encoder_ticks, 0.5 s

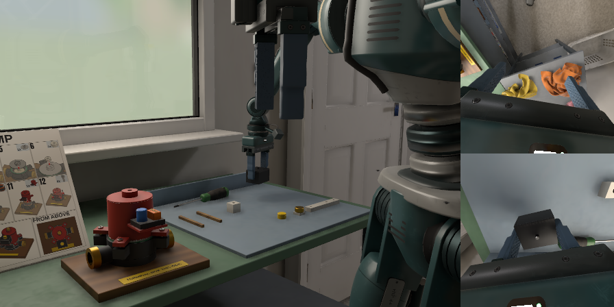R joints 4 102 -67 88 116 -30 19, 191 -623 89, 0 -1 -100, 69 72 0, 59. L joints 102 72 -90 127 100 -97 56, 345 282 365, 0 0 -100, 0 100 0, 110. Torso joints 492. Base. Camera 451 739 393, -12 -98 -17, -99 13 0
2097,3203,1286,3049,3371,1704,2264,59,3214,2866,1025,3495,3190,942,2685,110,492,0,0,2048

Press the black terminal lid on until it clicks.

2071,3219,1461,3280,3050,1600,2722,51,3215,2866,1026,3495,3191,942,2685,110,491,0,0,2048
